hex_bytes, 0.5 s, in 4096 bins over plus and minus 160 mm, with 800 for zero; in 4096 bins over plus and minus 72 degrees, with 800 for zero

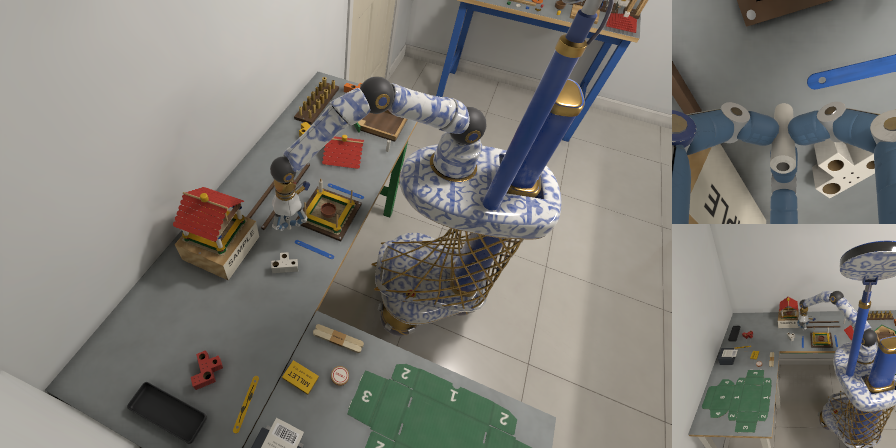R -125 1107 824, -1 100 -1, 34 -1 -94, 9, tips 0 -13 132, 11 6 132, -10 6 132. Base. Camera 1183, 2 80 60, 100 -3 0

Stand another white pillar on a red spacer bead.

D497CE695800800800FFF800800800800800800800800800800800800
